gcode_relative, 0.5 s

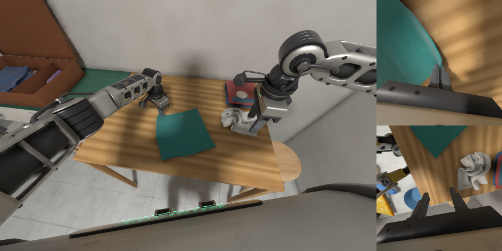R 321 -249 219, 0 0 -100, 95 -32 0, 51. L 561 69 39, 0 0 -100, 81 59 0, 3. Base. Head -8 55. Camera 111 -10 543, 57 -8 -82, -14 -99 0

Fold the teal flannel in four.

T1 G91 G1 X-1.3 Y-1.2 Z-4.0 A0.0 B0.0 C-0.2 S50.5
T2 G91 G1 X0.5 Y-1.5 Z1.0 A0.0 B0.0 C-0.2 S0.0
